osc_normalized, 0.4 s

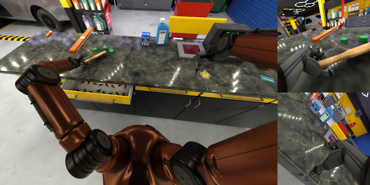R 494 -262 197, 0 0 -100, 100 0 0, 81, tips 13 -10 103, 18 89 104, 3 90 105, -11 90 102. L 644 539 26, 56 -28 -77, -55 -83 -10, 44, tips 12 -10 104, 18 -67 105, 3 -67 105, -11 -67 102. Camera 49 8 563, 53 6 -84, 12 -99 0

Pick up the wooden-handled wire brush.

[0.000, 0.000, 0.000, 0.000, 0.000, 0.000, -1.00, 0.000, 0.000, 0.000, 0.000, 0.000, 0.000, 0.000, 0.000, 0.000, 0.000, 0.000, 0.000, -0.046, 0.019, 0.053, 0.000, 0.000, 0.000, -0.09, 0.000, 0.000, 0.000, 0.000, 0.000, 0.000, 0.000, 0.000, 0.000, 0.000, 0.000, 0.000]
